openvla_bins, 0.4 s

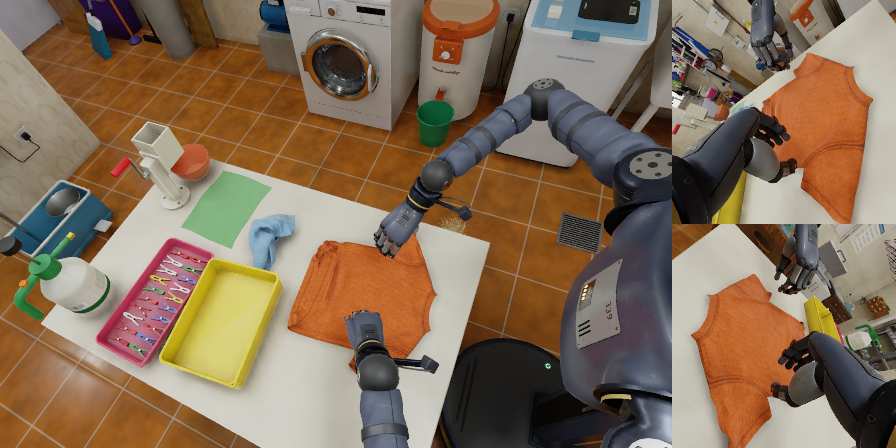R 156 59 1016, -6 48 88, -67 63 -39, 30, tips 15 24 124, 21 69 125, 4 69 125, -12 70 122, -28 72 109. L 74 259 902, -5 46 89, 4 89 -46, 30, tips 15 -24 124, 21 -69 125, 4 -69 126, -12 -70 122, -27 -72 109. Base. Camera 1879, -12 -53 -84

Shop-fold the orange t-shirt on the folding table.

152 139 126 121 118 79 80 128 128 128 128 128 128 128 128 128 128 128 128 128 128 128 156 133 130 123 164 160 81 128 128 128 128 128 128 128 128 128 128 128 128 128 128 128 128 128 128
